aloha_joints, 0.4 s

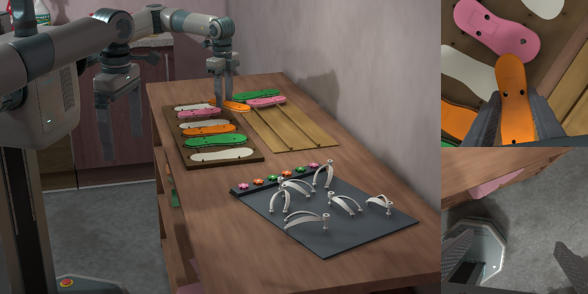R joints 120 56 -96 120 -66 98 -116, 473 -291 250, 0 0 -100, 0 -100 0, 128. L joints 113 85 -111 116 -88 91 11, 446 521 81, 0 1 -100, 35 94 1, 42. Torso joints 623. Base. Camera 1076 -1412 753, -29 88 -38, 95 31 -3
[1.974, 1.482, -1.938, 2.029, -1.535, 1.588, 0.187, 0.33, 2.101, 0.982, -1.680, 2.092, -1.149, 1.712, -2.018, 1.00, 0.623, 0.000, 0.000, 0.000]

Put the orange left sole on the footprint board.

[1.951, 1.533, -1.898, 2.216, -1.531, 1.607, 0.917, 0.30, 2.101, 0.982, -1.680, 2.092, -1.150, 1.712, -2.018, 1.00, 0.623, 0.000, 0.000, 0.000]
